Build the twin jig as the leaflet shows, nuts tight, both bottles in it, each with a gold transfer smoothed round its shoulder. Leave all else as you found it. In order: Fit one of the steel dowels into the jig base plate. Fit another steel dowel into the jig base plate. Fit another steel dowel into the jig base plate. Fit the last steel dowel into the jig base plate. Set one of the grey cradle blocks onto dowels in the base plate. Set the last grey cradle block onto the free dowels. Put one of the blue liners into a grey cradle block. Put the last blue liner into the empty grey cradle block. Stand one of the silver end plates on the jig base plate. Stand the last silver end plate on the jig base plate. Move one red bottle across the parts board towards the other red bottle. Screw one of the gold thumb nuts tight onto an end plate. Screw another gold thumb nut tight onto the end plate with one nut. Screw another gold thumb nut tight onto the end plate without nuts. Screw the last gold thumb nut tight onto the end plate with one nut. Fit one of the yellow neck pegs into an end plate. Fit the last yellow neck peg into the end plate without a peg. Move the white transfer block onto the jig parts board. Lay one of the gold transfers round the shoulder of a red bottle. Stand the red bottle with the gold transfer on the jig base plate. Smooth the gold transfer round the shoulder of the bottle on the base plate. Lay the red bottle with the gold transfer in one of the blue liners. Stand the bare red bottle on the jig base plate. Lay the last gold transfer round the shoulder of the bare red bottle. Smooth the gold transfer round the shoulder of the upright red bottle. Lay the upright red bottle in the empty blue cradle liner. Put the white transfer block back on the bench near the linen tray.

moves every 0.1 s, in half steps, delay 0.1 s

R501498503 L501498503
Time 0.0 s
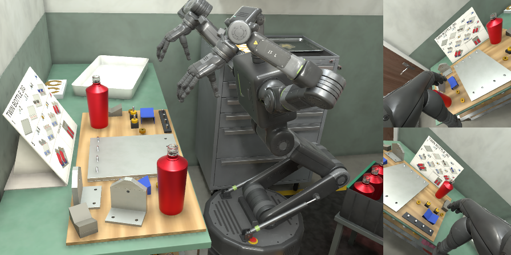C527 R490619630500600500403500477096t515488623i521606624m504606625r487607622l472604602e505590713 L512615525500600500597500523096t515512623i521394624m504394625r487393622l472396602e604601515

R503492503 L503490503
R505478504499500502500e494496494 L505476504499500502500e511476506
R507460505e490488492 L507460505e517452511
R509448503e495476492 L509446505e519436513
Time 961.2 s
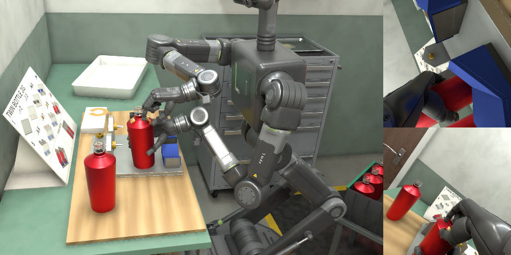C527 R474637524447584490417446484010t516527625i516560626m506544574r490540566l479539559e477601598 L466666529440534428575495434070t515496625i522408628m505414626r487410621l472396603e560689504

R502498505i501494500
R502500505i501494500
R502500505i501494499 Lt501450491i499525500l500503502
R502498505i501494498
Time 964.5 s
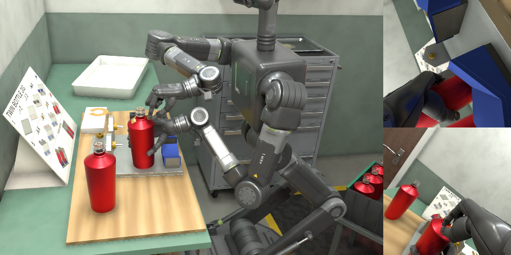C527 R475635527447584491418446484000t515534624i517547624m506544569r490541561l479540555e477598599 L467666529439534428575495434071t517496625i521407628m504414626r487410621l473398604e560689504

Lt498451491i500527501
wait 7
Lt497451491
R502498505501496498500e499490508
R505498508502490494500e497482520
R507498511502486488500e494474534
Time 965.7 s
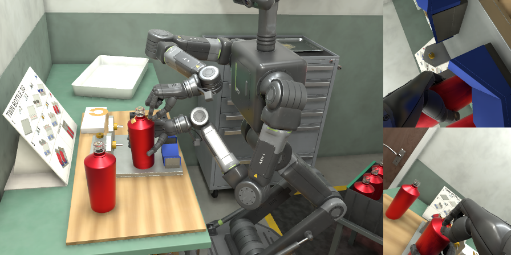C527 R475635527449585490417447481000t515534624i517547624m506544569r490541561l479540555e476596601 L467666529439534428575495434071t517496625i521407628m504414626r487410621l473398604e560689504

R506498513503482486500e491484543
R507498515504480484500e491492548
R505498515505480485500
R503498516505478485500
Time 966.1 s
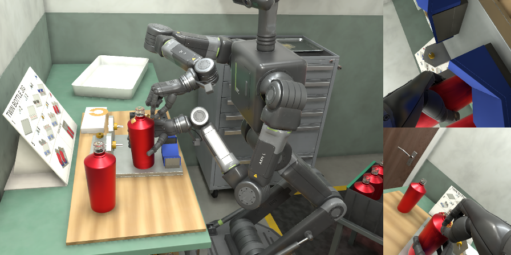C527 R477635530460590486415457468000t515534624i517547624m506544569r490541561l479540555e475593610 L466666529439534428575495434071t517496625i521407628m504414626r487410621l473398604e560688504

R501502520507478488500 L504498501
R499498521507478488500
R499498519507478488500
R500498517507478488500e494520551 Lt496451491i499528500m501521494l499501501
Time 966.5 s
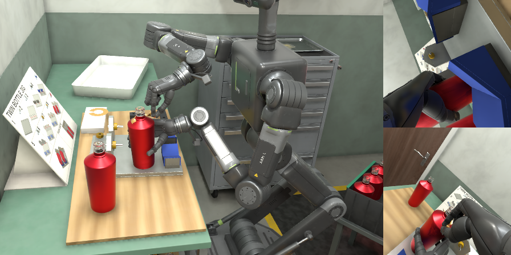C527 R477636533471594485418467453000t514534624i517547624m506544569r490541561l479540555e473594622 L467666529439534428575495434071t517496625i521407628m504414626r487410621l473398604e560688504

R498498516505480487500e497518548
R495500515506482489500e499512542
R491496514505484493500 Li500524501m500522495l500503501
R491500514505486493500
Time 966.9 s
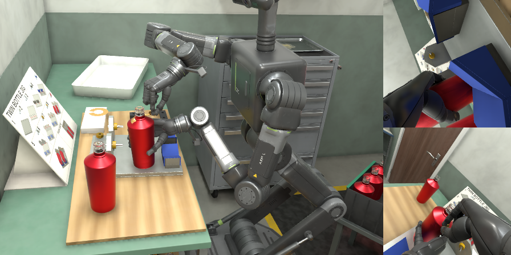C527 R476636536480597486423476440000t514534624i517547624m506544569r490541561l479540555e473597631 L467666529439534428575495434070t516496625i521409628m505414626r487410621l472398604e560689504

R491500514504488495500
R491500514504488495500 Li499527500m501521495l500503502
R491500514504488495500
R491498514503488497500
